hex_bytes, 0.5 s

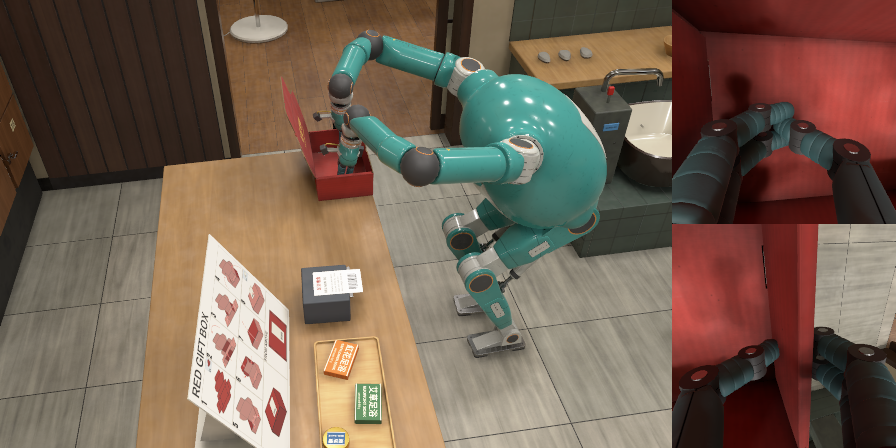R -30 1181 1771, -3 97 26, -12 -26 96, 3, tips 0 -11 142, 12 10 143, -12 10 143. L -34 1202 1593, -23 97 10, -9 -12 99, 0, tips 0 0 142, 12 0 144, -12 3 142. Base. Camera 1218, -3 65 76, 100 4 0

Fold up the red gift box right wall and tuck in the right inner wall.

80C8048106BF811800FFF8007E48238007F47F98007E27E3800800800800800800FFC800800800800800800800800800800800800
